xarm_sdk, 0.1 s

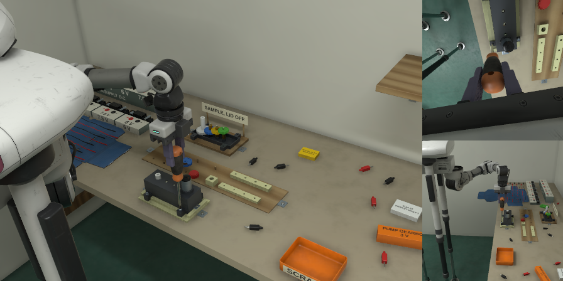R 570 -81 202, -1 0 -100, 100 -8 -1, 31. Camera -229 -677 892, 72 44 -55, 49 -87 -6
arm.set_servo_cartesian([570.4, -81.0, 201.7, -179.5, 0.1, 85.5])
arm.set_gripper_position(240)

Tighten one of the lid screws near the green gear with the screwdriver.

arm.set_servo_cartesian([568.5, -81.0, 197.7, -179.7, 0.6, 54.0])
arm.set_gripper_position(173)
